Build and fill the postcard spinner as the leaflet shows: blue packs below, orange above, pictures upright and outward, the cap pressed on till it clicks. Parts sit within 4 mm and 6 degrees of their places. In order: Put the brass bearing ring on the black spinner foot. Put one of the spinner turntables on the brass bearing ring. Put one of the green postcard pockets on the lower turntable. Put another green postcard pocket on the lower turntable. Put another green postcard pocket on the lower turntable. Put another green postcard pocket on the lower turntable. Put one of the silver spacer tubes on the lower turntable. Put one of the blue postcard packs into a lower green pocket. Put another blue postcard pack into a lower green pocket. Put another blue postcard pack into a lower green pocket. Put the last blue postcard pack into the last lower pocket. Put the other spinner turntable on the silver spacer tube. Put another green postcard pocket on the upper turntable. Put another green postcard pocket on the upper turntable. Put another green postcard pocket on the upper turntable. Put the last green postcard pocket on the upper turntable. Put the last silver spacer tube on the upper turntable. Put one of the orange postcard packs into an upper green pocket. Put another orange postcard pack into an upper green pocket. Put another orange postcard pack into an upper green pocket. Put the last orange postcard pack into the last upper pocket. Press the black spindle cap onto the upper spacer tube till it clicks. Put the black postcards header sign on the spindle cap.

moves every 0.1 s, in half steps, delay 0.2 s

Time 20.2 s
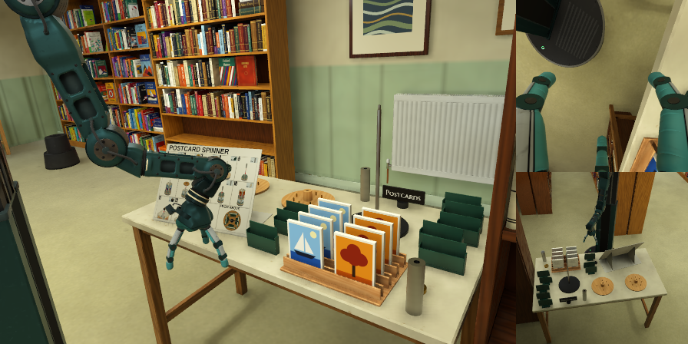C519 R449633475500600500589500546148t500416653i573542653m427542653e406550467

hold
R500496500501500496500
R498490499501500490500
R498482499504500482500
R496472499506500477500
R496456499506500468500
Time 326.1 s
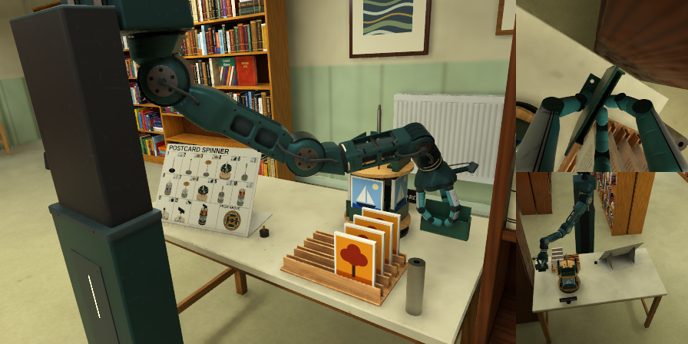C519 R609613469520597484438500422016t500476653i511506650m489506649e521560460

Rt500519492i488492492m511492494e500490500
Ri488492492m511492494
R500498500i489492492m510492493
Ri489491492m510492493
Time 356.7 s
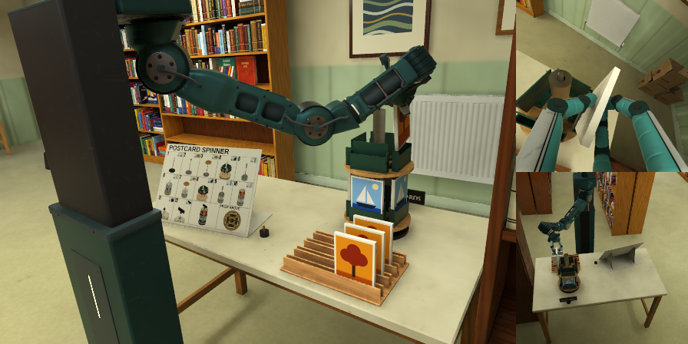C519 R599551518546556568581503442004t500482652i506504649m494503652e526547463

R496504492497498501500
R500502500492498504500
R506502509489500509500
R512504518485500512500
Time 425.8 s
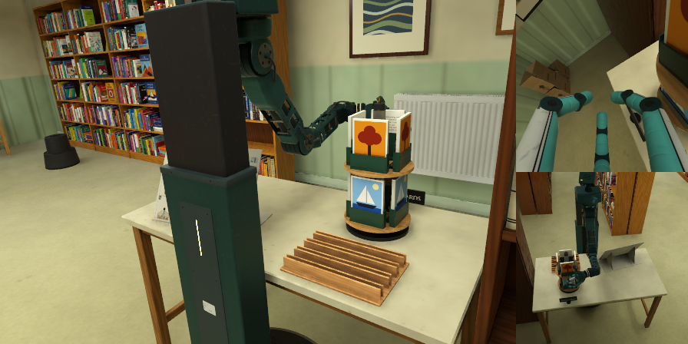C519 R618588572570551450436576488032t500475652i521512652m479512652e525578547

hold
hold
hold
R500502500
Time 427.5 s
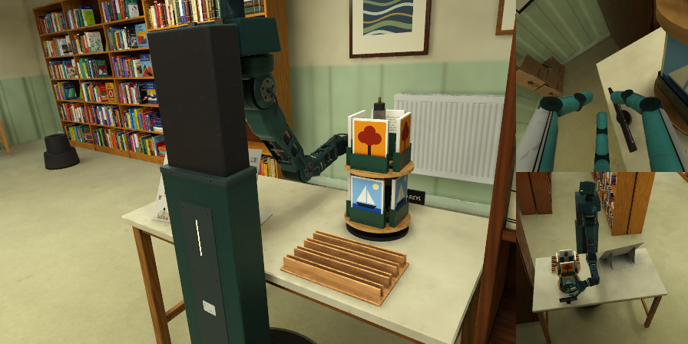C519 R618617571570550449436575485032t500475652i521512652m479512652e524603547

R500518500e500530500
hold
hold
R500500500
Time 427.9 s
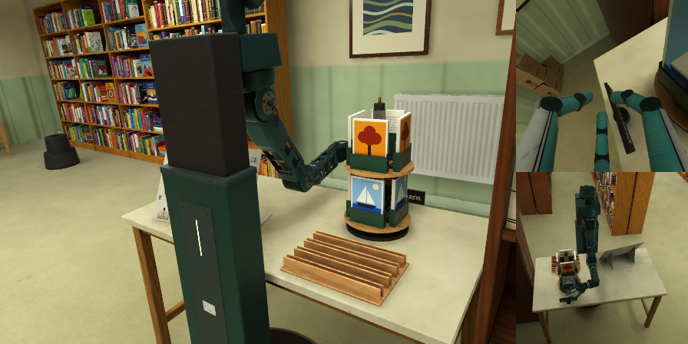C519 R618621571570550449436575485032t500475652i521512652m479512652e524609547

hold
hold
R503506499
R506514499499502502500
R508530498499504502500
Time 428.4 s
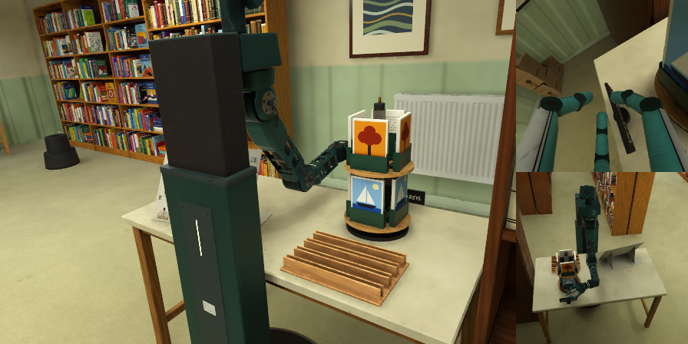C519 R619621571570550449436575485032t500475652i521512652m479512652e524609547

R510548500500506500500
R508560498
R503560499
R500552500t500501500i499500500m502499500
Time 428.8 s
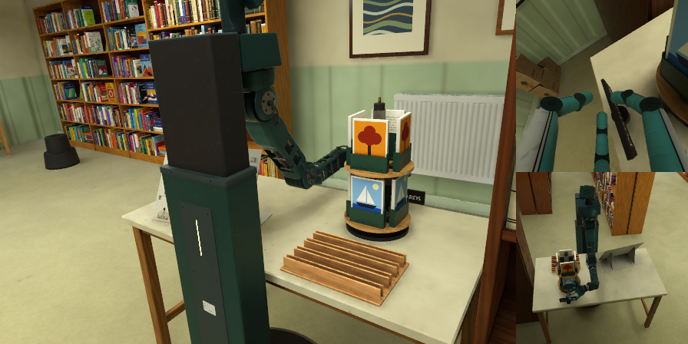C519 R620632571568550447435575487032t500475652i521512652m479512652e527606549

R499540502t500505498i494497498m507496497
R498530499t500503500i499499500m502499500
R500518500t500504499i496498499m504498498
R500510500t500507498i492495497m508495497
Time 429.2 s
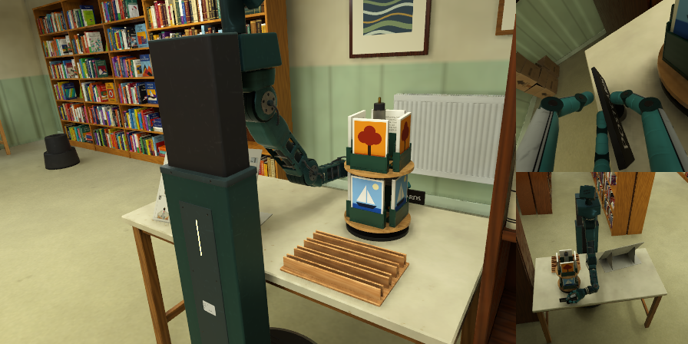C519 R620640571568550447435575487025t500479652i518510651m483510651e528604551

Rt500501500i499500500m501499500
R500502500499500502500t500497501i503501502m497502502
Rt500495502
Rt500498501i503502502m497501502
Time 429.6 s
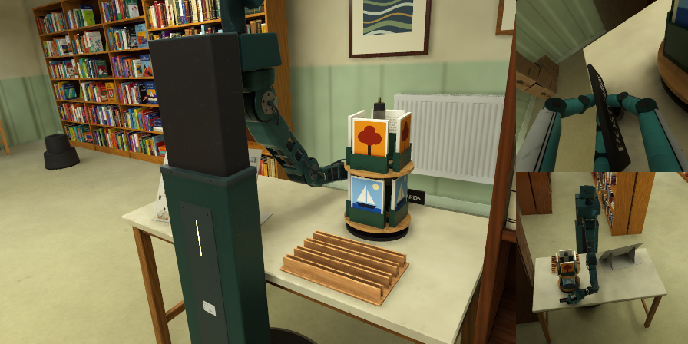C519 R620641571568550447435575487020t500481651i516509651m485509651e529604552

Rt500504500i496498500m503498500
Rt500505500
R500502500t500505500i495497500m504498500
Rt500504500i496497500m504498500
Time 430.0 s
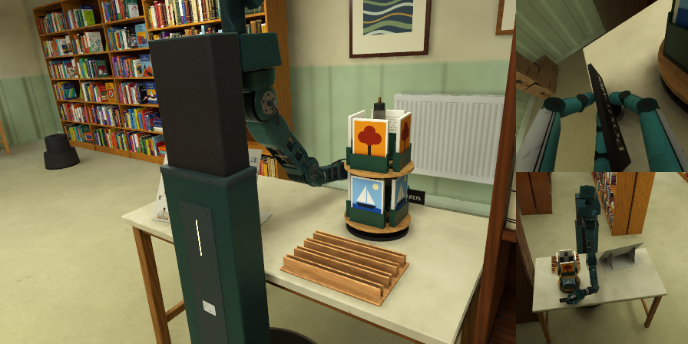C519 R620641571568550447435575487020t500482652i516509653m485509652e529604552

Rt500504500i496498500
Rt500504500i495497500m504498500
Rt500505500i499500499m504498500
Rt500499500i500500499m505497500
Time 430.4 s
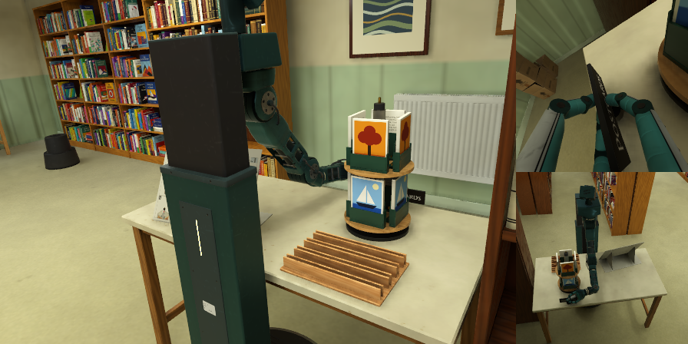C519 R620641571568550447435575487013t500486653i513508653m487507653e529604552

Rm505497500
Rm506497499
Rm506496499
Rt500505498i493496497m507496496
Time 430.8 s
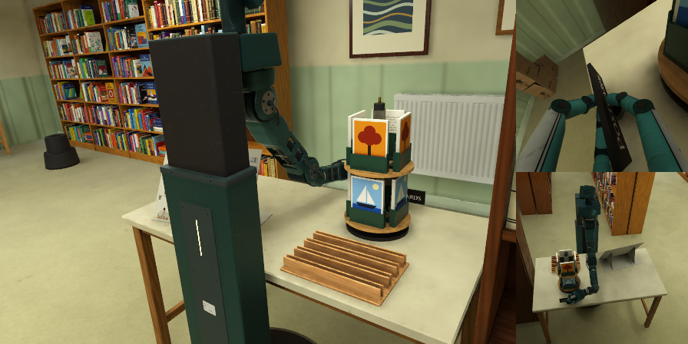C519 R620641571568550447435575487012t500485653i515509653m491505654e529604552

Rt500511495i486492492m513493491
Rt500516492i479488487m518489486
hold
R500492500t500510495
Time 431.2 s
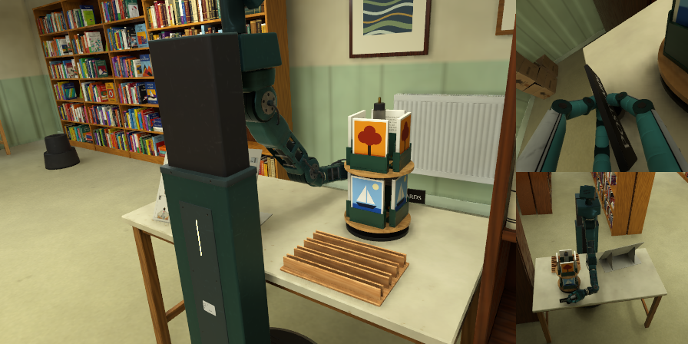C519 R620641571568550447435575487004t500491650i514508653m494503652e529604552

R500478500
R500458500504500498500
R501436503508500496500
R503414509520502489500
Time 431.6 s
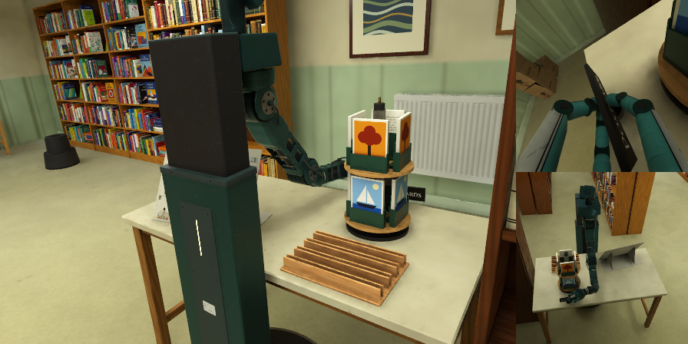C519 R620637571568550447435575487003t500492650i514508652m494503652e528605550

R506400519537506482500
R509396526553506476500
R511402527560506473500
R509408526561504471500
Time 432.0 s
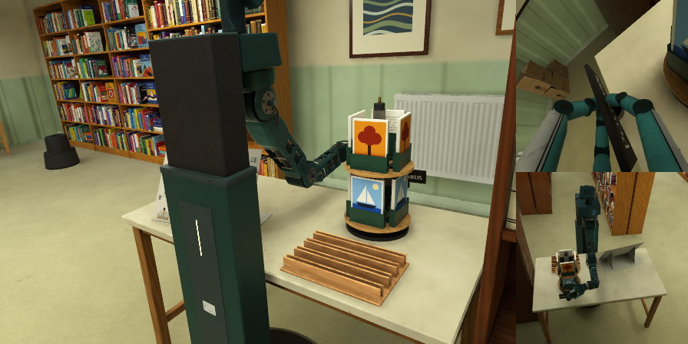C519 R622617575573554458444583509003t500492650i514508652m494503652e527606550

R508412527562504470500
R508414527564502471500
R508416527564502471500
R507416525564500471500
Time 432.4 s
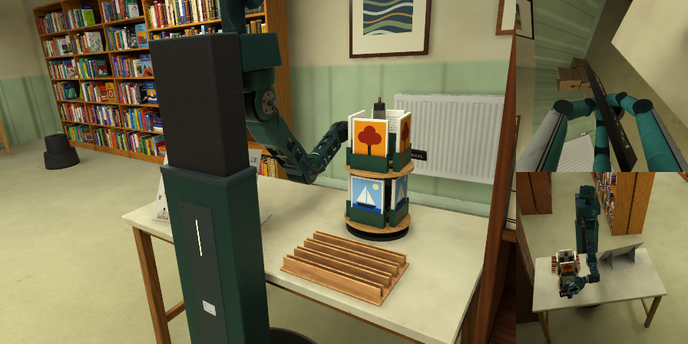C519 R624598581584551481462579548003t500492650i514508652m494503652e529603552

R506414523562500470500
R504414519562498470500
R502414518562498470500
R500412514562498470500
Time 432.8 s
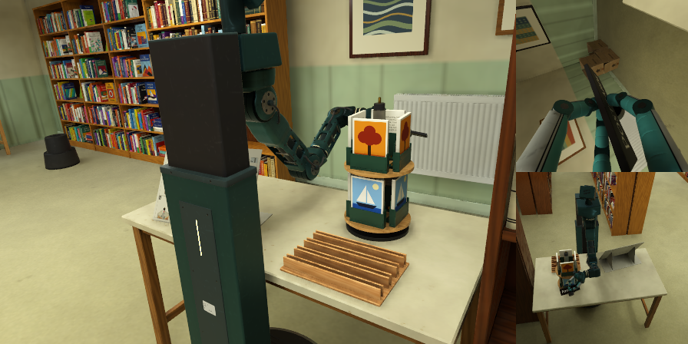C519 R625580587593536502477556580003t500492650i514508652m494503652e531601555

R498410511562498470500
R495412504564496471500
R493412500564496471500
R490412493562498470500
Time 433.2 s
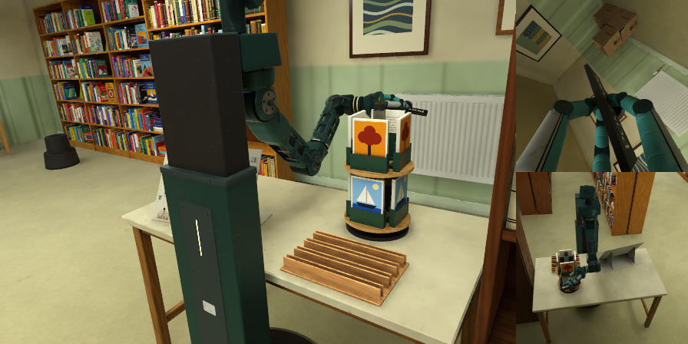C519 R625558589598507516483513598003t500492650i514508652m494503652e532598557

R487412491562498470500
R483416486562498470500
R480418479564496471500
R479420474564496471500
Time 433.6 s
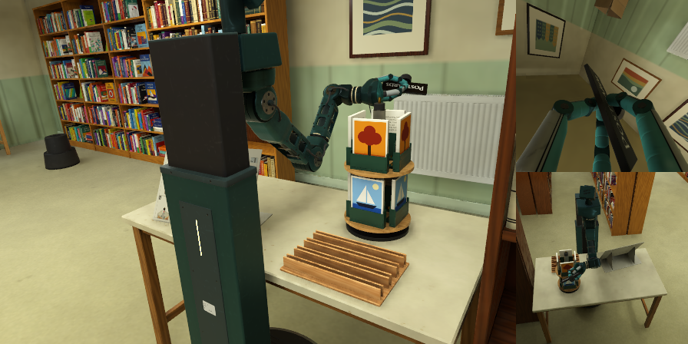C519 R622539587596478514480473594003t500492650i514508652m495503652e534595559

R475424469564498471500
R473430465564498471500
R473436462564498471500
R471442458564498471500
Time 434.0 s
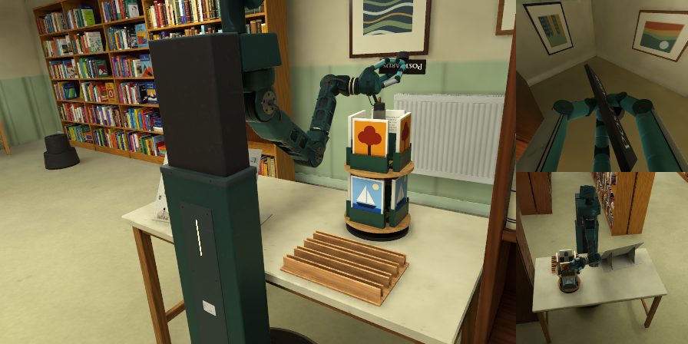C519 R617525581590457502470442576003t500492650i514508652m495503652e535592562

R468446454564498471500
R468452451564498471500
R467458449562498473500
R469466447564498474500
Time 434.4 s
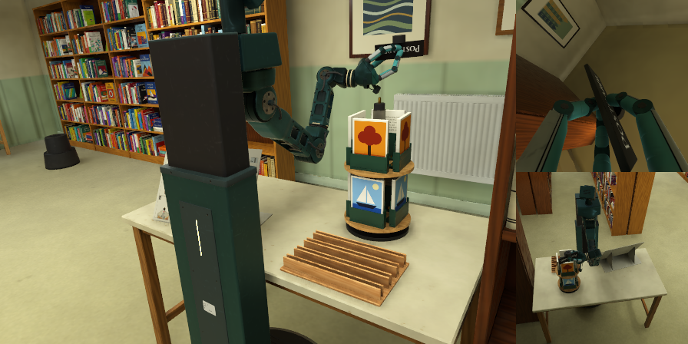C519 R610512569578442476453421538003t500492650i514508652m494503652e536589564

R467472446564498474500
R467480449564498474500
R467484449564498474500
R469492450564498474500
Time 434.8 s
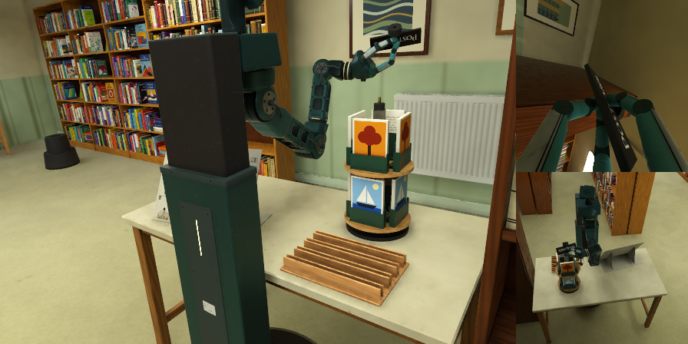C519 R603507559569444453439421504003t500492650i514508652m494503652e537586566

R471498451564498474500
R471502454566498475500
R473508457566498475500
R476514461565498476500
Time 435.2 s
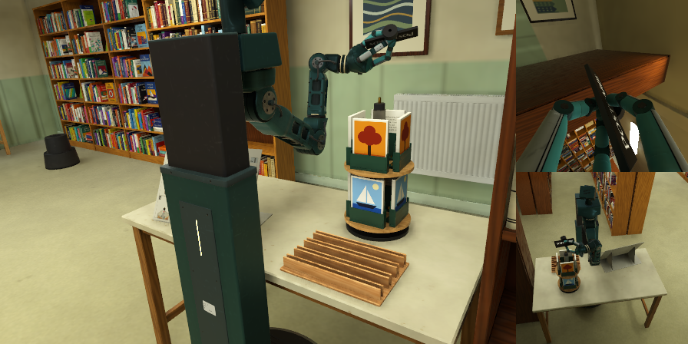C519 R597507548560460431425441470003t500492650i514508652m494503652e538583568

R476516464565498476500
R477518470565498476500
R481520475566498478500
R483522479566500478500
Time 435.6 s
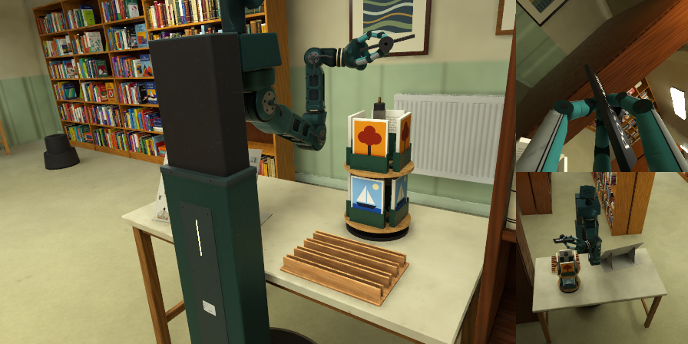C519 R592511540556486419418475448003t500492650i514508652m494503652e538580569

R484524481565500476500
R485522487565500476500
R487522491566500475500
R488520492566502475500
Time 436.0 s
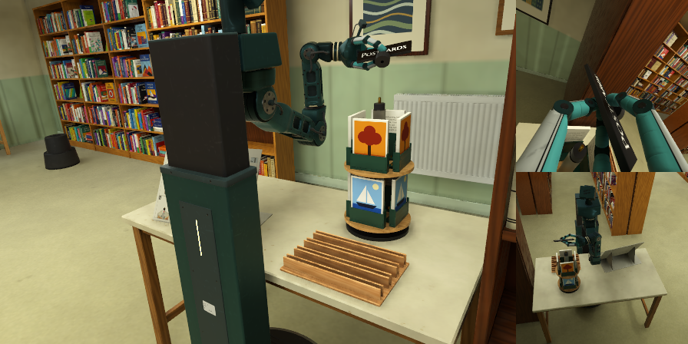C519 R588517536557516419418515445003t500492650i514508652m494503652e539576571

R492518494566502475500
R493514495564504474500
R495514497561506474500
R496520495556508475500
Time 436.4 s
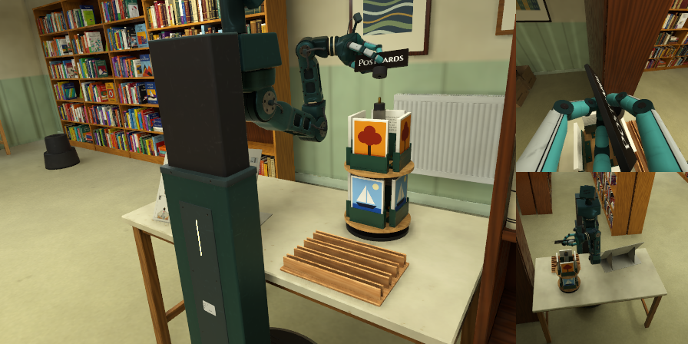C519 R586521535562541433424554463003t500492650i514508652m494503652e541573572

R498530496546508478500
R499538497530506484500
R500538500515504493500
R500526500507502497500
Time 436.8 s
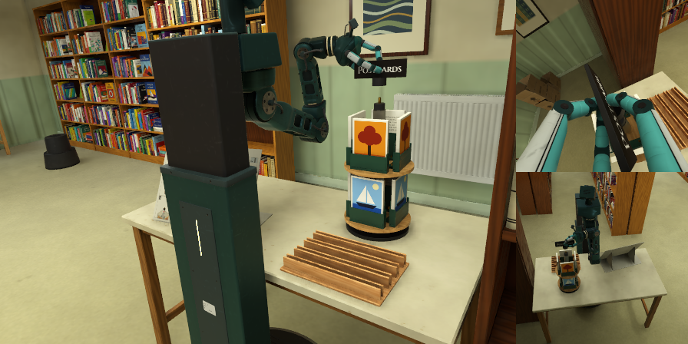C519 R586527535566551445433573488003t500492650i514508652m494503652e540576570

R500512500
hold
hold
hold
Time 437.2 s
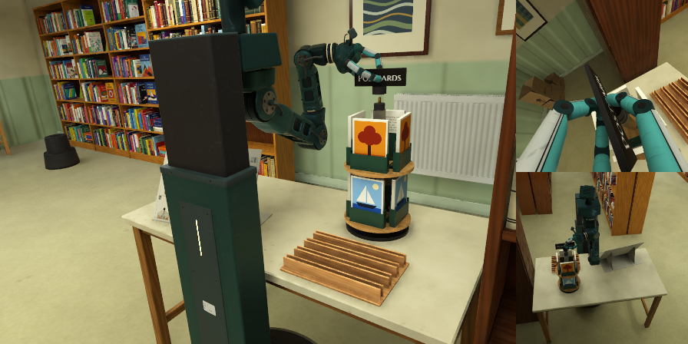C519 R586531535566552446434574491003t500492650i514508652m494503652e539580569

R502502501499500502500
R502506504498500503500
R502510504498502503500
R502510504
R502510501499500502500
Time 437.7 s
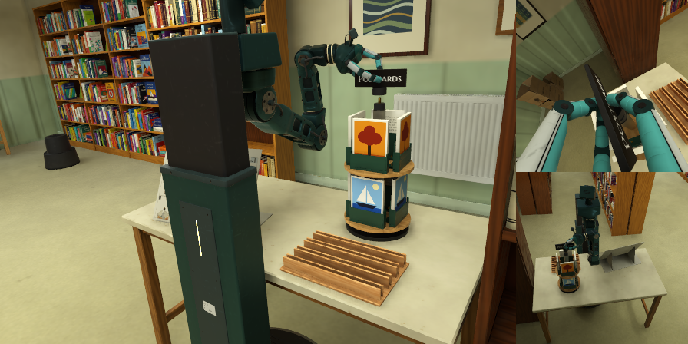C519 R586532535565553445433573490003t500492650i514508652m494503652e539581568

R500512500
R500512500
R500512500
R500512500
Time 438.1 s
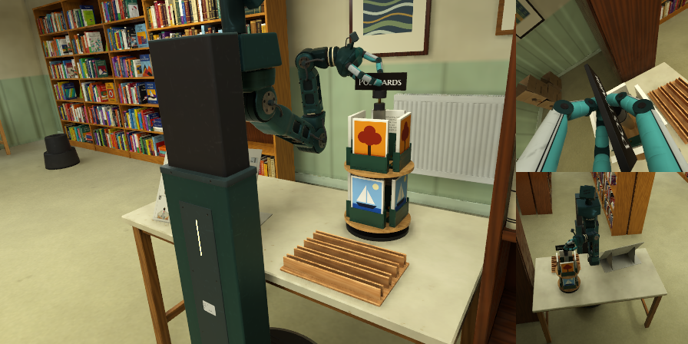C519 R587535536565553445432573490003t500492650i514508652m494503652e538583567

R498510499
R498510499
R500510500
R500508500
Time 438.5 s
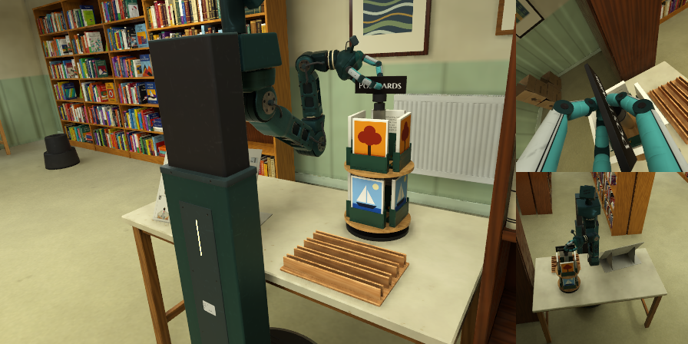C519 R587537536565553445432573490003t500492650i514508652m494503652e537585566

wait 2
R500500500
hold
Rt500506496i482490490m514492490
R500498500t500497500i492495495m502499496
